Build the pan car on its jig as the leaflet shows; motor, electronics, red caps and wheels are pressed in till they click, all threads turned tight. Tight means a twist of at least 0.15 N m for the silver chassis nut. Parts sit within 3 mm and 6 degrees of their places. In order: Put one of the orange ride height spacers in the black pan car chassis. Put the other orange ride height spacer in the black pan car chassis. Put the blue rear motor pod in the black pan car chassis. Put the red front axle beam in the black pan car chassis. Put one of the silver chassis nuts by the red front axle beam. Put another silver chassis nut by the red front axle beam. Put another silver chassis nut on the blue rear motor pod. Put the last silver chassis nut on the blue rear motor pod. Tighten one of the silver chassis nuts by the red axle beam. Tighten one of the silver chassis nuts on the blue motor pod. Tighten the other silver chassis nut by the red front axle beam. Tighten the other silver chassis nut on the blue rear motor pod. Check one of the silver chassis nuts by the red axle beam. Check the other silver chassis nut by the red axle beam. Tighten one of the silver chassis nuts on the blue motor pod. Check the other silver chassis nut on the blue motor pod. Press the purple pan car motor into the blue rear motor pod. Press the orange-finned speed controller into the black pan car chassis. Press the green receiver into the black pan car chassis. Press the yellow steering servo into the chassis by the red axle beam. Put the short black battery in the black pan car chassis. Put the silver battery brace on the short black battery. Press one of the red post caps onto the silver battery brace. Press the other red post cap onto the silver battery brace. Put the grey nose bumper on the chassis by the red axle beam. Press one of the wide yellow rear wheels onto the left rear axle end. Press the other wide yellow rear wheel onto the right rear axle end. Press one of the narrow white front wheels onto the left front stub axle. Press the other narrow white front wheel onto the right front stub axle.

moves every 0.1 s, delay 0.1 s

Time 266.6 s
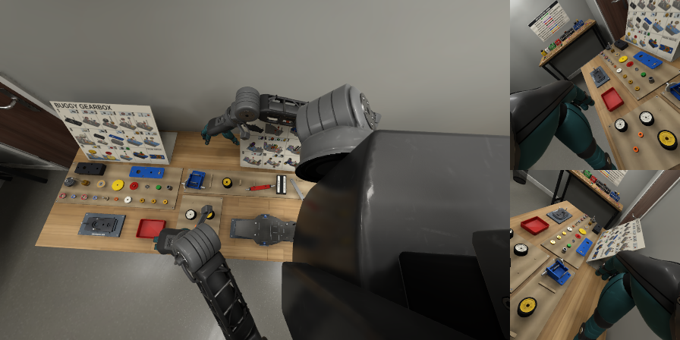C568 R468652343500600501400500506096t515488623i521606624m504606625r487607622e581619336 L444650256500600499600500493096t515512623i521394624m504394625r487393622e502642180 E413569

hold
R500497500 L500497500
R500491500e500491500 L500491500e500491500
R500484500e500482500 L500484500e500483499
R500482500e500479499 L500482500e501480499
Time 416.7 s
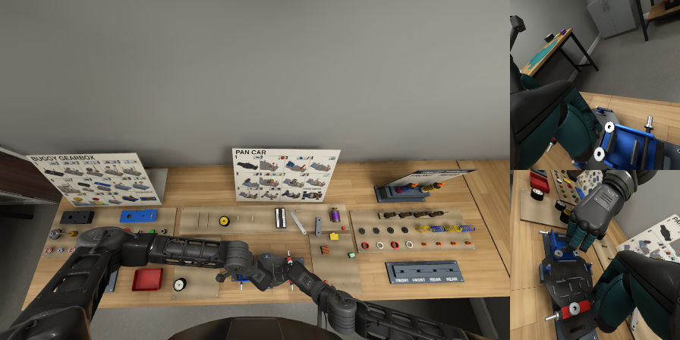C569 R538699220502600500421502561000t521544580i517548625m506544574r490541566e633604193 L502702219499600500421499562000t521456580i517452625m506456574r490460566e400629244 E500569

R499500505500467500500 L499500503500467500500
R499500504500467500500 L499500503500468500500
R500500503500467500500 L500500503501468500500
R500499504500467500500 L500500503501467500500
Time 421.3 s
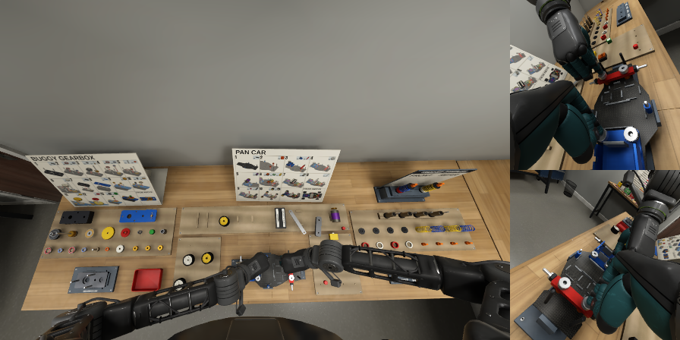C569 R537705230503600499401502486000t521543581i518541622m506544574r490541566e630607225 L503707227500600500409500459000t521457581i518458622m506456574r490460566e395637201 E500569

R503508501501535500500i497514505 L497508498500535501500i498486504
R503508501500533500500i497515505e499506461 L497508499500533501500i498486504
R504508500500533499500i497517505e497506467 L497508499500533501500i497485504
R503508500500535499500i496518506e493510463 L497508499500535501500i497483505
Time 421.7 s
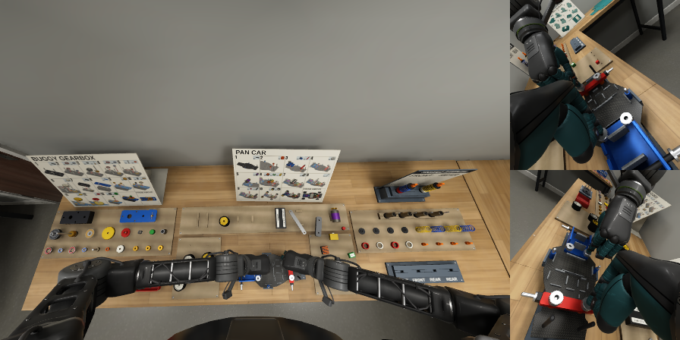C569 R538707229502600499406502533000t521543580i519541622m506544574r490541566e633610207 L504709226500600500400500508000t521457580i518456623m506456574r490460566e394635225 E500569

R502508500501538500500i496519506e489513455 L497508498500537501500i497483505
R502508500501540500500i496520506 L497509498500539501500i497485504
R502508499500546499500i496522506 L496509498500546502500i497484504
R501508499500553499500i496523506 L495509499501554502500i497485504e548486546
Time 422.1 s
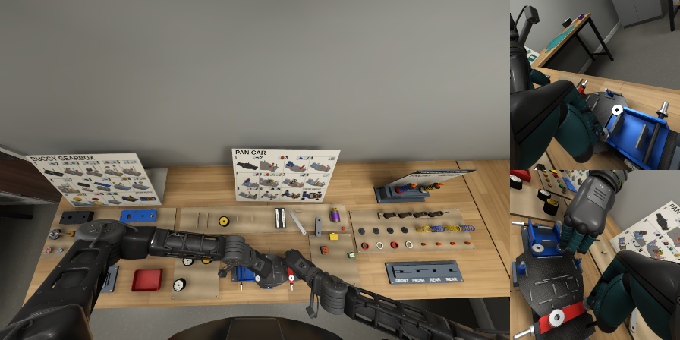C569 R538705230501600499436502577000t521544580i518541622m506544574r490541566e628611192 L503707226500600500419501558000t521456580i518455623m506456574r490460566e401626250 E500569

R501508498500559500500i495523506e449524437 L495509499501559501500i497485504e554491535
R501507497500560500500i495524507e444524447 L495509498500559500500i498486504e557495525
R500500496500542499500i495525507e459516467 L494502501500542501500i497485504
R498493496500519499500i495525506e482505485 L495494504500519501500
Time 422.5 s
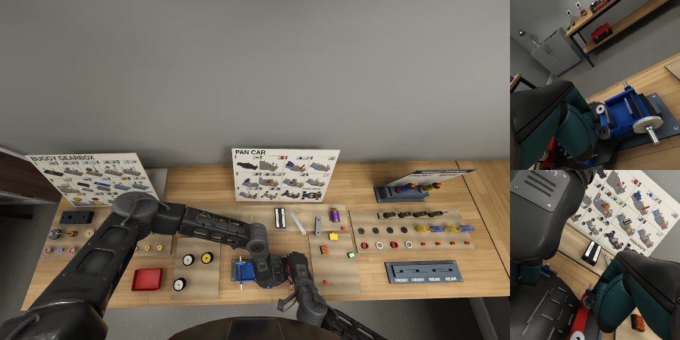C569 R538707228501600499510501600000t521544580i518545623m506544574r490541566e612621167 L504709225500600500485500599000t521456580i517452624m506456574r490460566e423623265 E500569

R499492500i496519504 L497493502i498490502
Ri500495499 Li501504499
Ri502486497 Li501508498
Ri502485497 Li501508498
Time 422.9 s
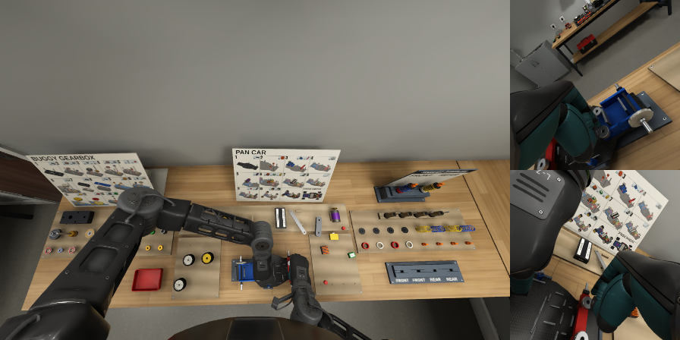C569 R537703228501600499518501598000t521544580i515561628m506544574r490541566e606621164 L502705227499600500494500600000t521456580i516446626m506456574r490460566e426619269 E500569

R500500500500499500500i502491498 L500500500500498500500
R501501500501481500500i501496499 L500501500500480500500
R502502501501457500500i500498499 L499502500501457500500
R503502501500444500500 L498502501501444499500
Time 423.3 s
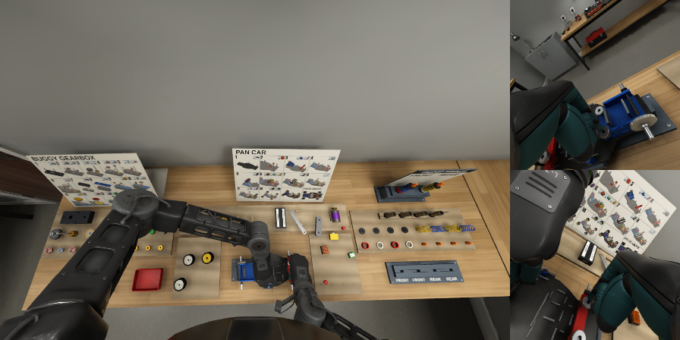C569 R538705227501600499508501600000t521544580i517549625m506544574r490541566e611621165 L503707226499600500483500599000t521456580i517452625m506456574r490460566e424621266 E500569

R501500501500442500500 L499500500500442499500
R500500500500447501500i500499500 L499500500500447499500
R500500501500455501500i500498500 L500500500500455499500
R500500501500460501500i500499500 L499500500500460499500
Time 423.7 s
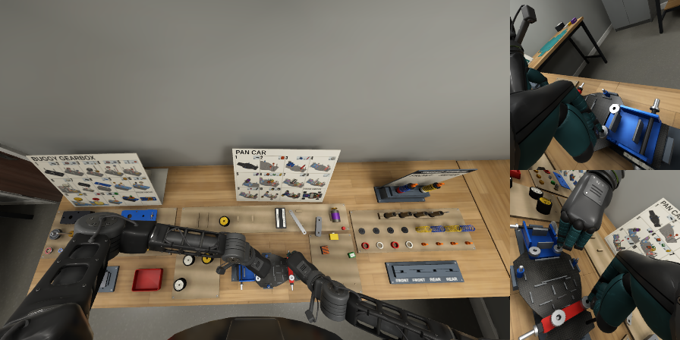C569 R539705228502600500429502571000t521544580i517548625m506544574r490541566e629612187 L502707226499600500414499550000t521456580i517452625m506456574r490460566e403625252 E500569

R500500500499463501500i500501500 L499501500500463499500
R500500500499466500500 L499501500501466500500
R500500501500468500500i500501500 L499501500501468500500
R499501500500468500500i500502501 L499500500501468500500
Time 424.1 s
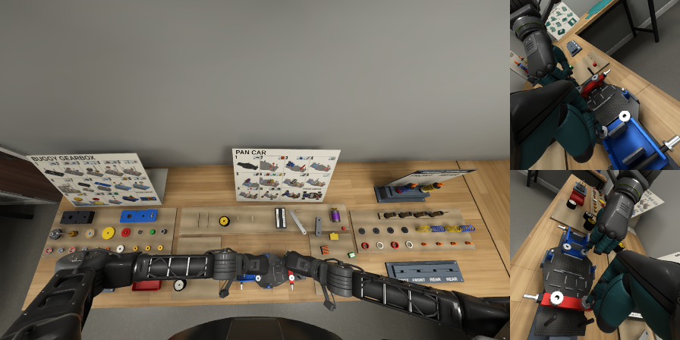C569 R540705229502600500404502528000t521544580i518546624m506544574r490541566e634607206 L502707226499600500400499501000t521456580i517452625m506456574r490460566e393632230 E500569

R500501500499467500500i500502501 L499500500501467500500
R500500500499466500500 L500501500500466500500
R499500500500465501500 L500501499500466500500
R499500499500463500500 L500500499501463500500e517507445
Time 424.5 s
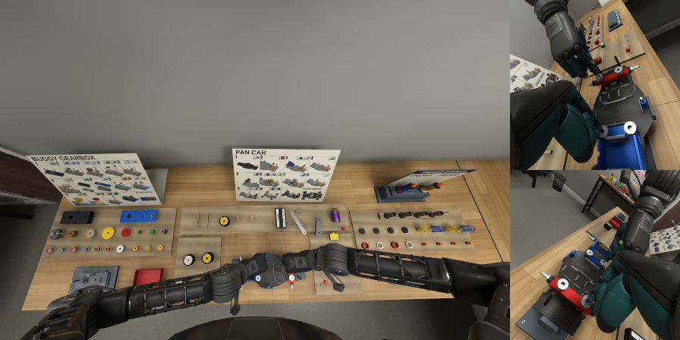C569 R539705230502600501402502482000t521544580i518547624m506544574r490541566e633605224 L502707226500600499411499455000t521456580i517452625m506456574r490460566e393636207 E500569

R499500499500455500500 L500500499501455501500
R498500499499446500500 L500500499501446501500e541505433
R498500499499441500500 L500500498500441500500
R498500499500440500500 L499500499501439500500e562500446
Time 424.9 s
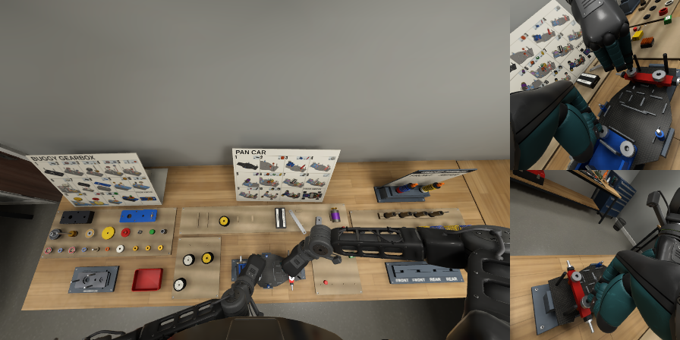C569 R538703231501600501435501424000t521544580i518547624m506544574r490541566e624604242 L501705226500600499459499409000t521456580i517452625m506456574r490460566e403637184 E500569

R499500499500439500500 L500500499500438501500
R500501499500443500500 L501501499500442501500
R500509498500463499500 L500510501500463501500
R500517496 L499517502
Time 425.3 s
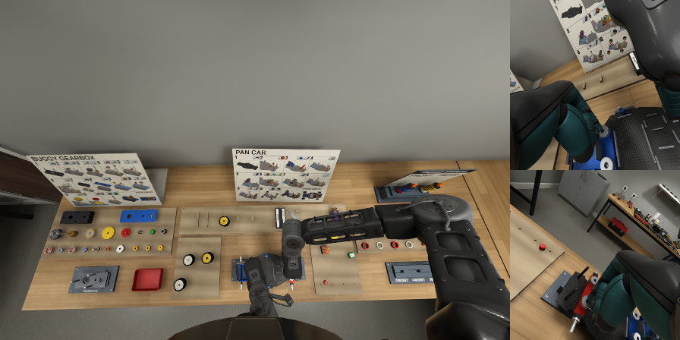C569 R538705230500600500512500401000t521544580i518547624m506544574r490541566e607611259 L502707225501600500540499408000t521456580i517452625m506456574r490460566e430638163 E500569

R499514496500498500500 L498514503500498501500
R499511501501504501500 L500511499499504501500
R498511502501525501500i499505502 L502511499499525501500i499495502e472507514
R497511503501548500500 L503511499499548501500i499494502e447508526
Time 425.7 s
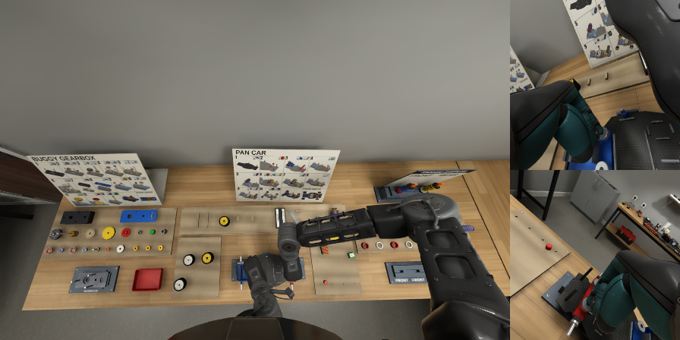C569 R538707228502600500512500401000t521543580i519541622m506544574r490541566e603613260 L502710227500600500540501408000t521456580i518458622m506456574r490460566e434638163 E500569

R497511505501560500500i498507503 L502511499499560501500e436506537
R498510506501562500500 L503510497499562501500e439503546
R499510506501561501500i498510504 L502510497499561501500i498491503e446500556
R500510506501559501500i497512504 L502510496500559501500i498490504e455498565
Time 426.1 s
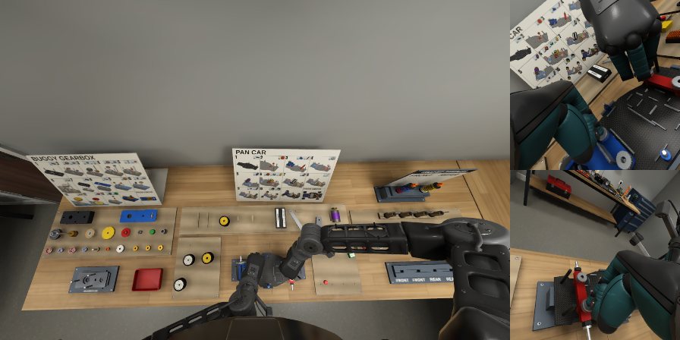C569 R537706229503600500435502424000t521543581i519539621m506544574r490541566e619608247 L502708228500600500459500409000t520457581i519460622m506456574r490460566e409638178 E500569

R502510506500551500500i497513505 L501510496500551501500i498489504e467496565
R504509505500542500500i497514505 L499510496500542501500i498488504
R504509504501537500500i496516506 L498510496499537501500i497485505
R503510503501536500500i496520506 L498510496500535501500i497481506
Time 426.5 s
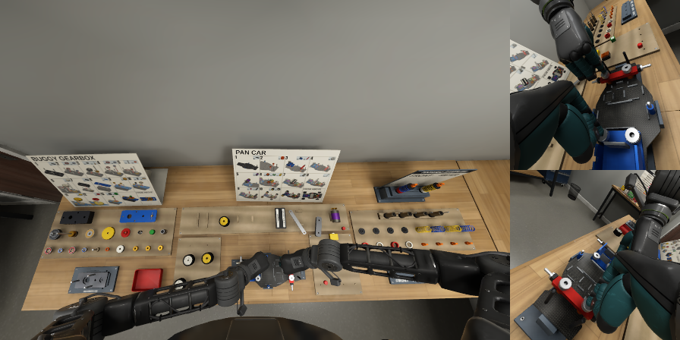C569 R538708229502600499402502481000t521543581i519539621m506544574r490541566e630608229 L504710227500600501411501455000t521457581i519460621m506456574r490460566e396638203 E500569

R503510503501535500500i495521506e505507458 L498510496500534501500i497481506
R505510502501533500500i495523507e502506463 L498510496500534502500i497480506
R504510501501532500500i495525507e499508465 L497510497500533502500
R504510501500534500500e495510460 L496510497500534501500i496479506
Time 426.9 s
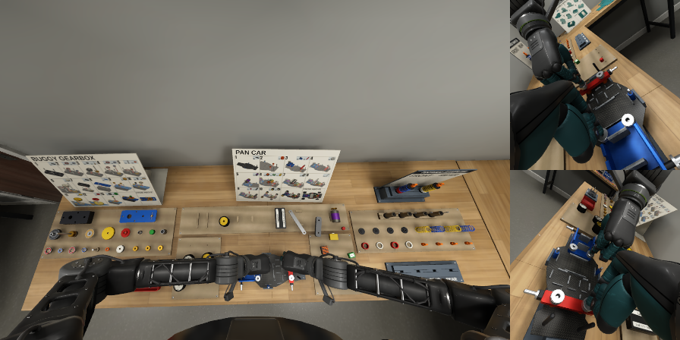C569 R538708229502600499403502523000t521543581i519539621m506544574r490541566e633609212 L504710226500600500400500496000t521456580i519460622m506456574r490460566e394634226 E500569

R504510501500537500500i495523507e491512454 L496510497500536501500i496478506
R504510501501538500500i495525507e487514453 L496510497501538501500i496477506
R504510500501540500500i495526507 L496511498501540501500i496477506
R504510499500546499500i494527507 L495511498501546501500i496477506e545479550
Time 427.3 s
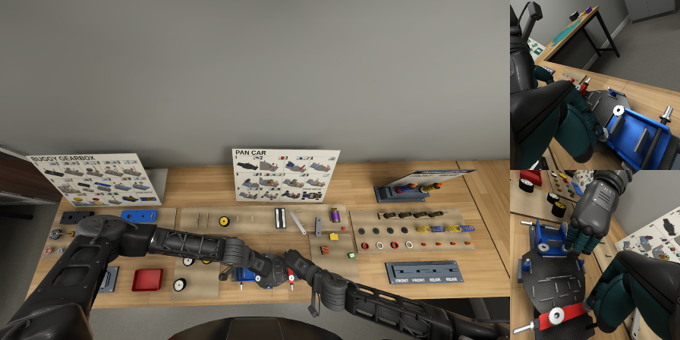C569 R538708229501600499429502571000t521544580i519540621m506544574r490541566e631613196 L504710225500600500414500550000t521456580i518457623m506456574r490460566e402626251 E500569

R504510499500552499500i494528507 L494511498501552501500i496477505e551484539
R503510498500557499500i494528506 L493512498500557501500e555493526
R503508497500557499500 L493510498500556501500i497478504e546508506
R502500496501538499500i494528506 L494502500500538501500i497478504e522514493
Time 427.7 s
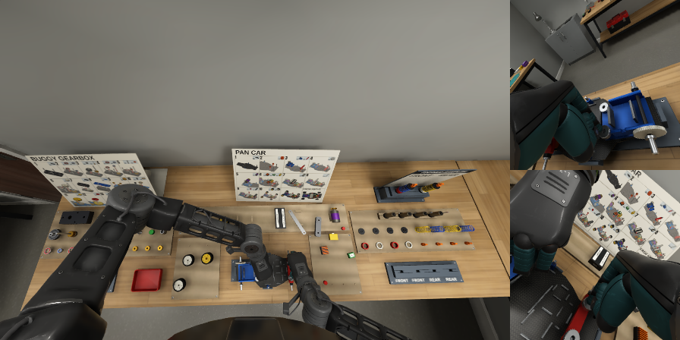C569 R537705230501600498496502600000t521544580i518543623m506544574r490541566e617618175 L503707227500600500471500596000t521456580i517452625m506456574r490460566e421617270 E500569

R501493496501515499500i494528505 L495494501
R502493500i495523503 L498493501i498488502
R502495501501501500500i500499500 Li501508498
R501499500i502489498 Li502514497
